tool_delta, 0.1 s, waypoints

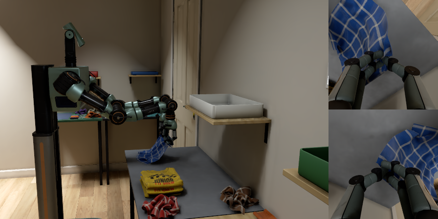R 37 515 1704, -1 100 5, -83 -3 56, 0, tips 0 2 141, 12 4 143, -12 -5 144. L 11 514 1889, 1 100 -5, 69 3 73, 0, tips 0 6 145, 12 -8 145, -12 -5 147. Base. Camera 1413, 0 18 98, 100 -1 0

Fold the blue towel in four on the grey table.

R491494456499499496501t500515490i500491495m500485491 L493510456501501505501t500477487i500514493m500522488 B500500500
